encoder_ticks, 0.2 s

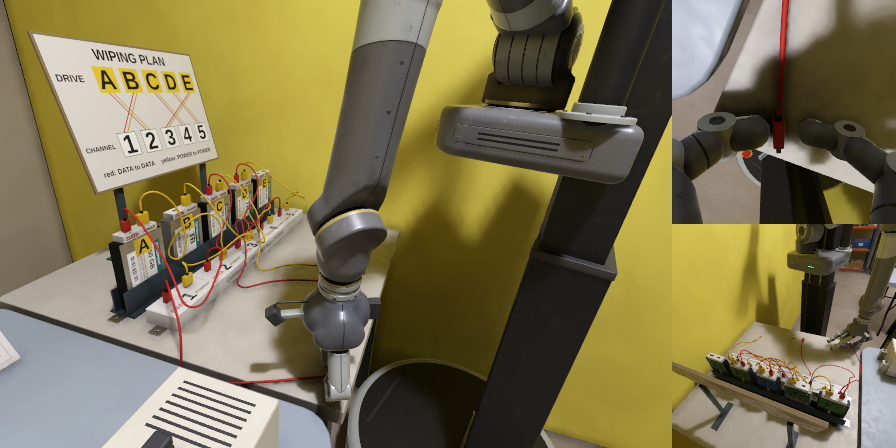R joints -83 64 -6 112 13 9 107, 172 410 12, 6 -6 -100, 72 -69 8, 20, tips 0 -23 158, 30 125 156, 0 21 161, -30 125 157. Torso joints 864. Base. Camera -54 755 454, 52 -76 -39, -80 -59 8
1098,2775,1975,3319,2192,2147,3270,20,0,-23,158,30,125,156,0,21,161,-30,125,157,864,0,0,2048

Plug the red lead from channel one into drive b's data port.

1123,2765,1989,3335,2188,2128,3259,21,0,-23,158,30,126,156,0,21,161,-30,125,157,864,0,0,2048
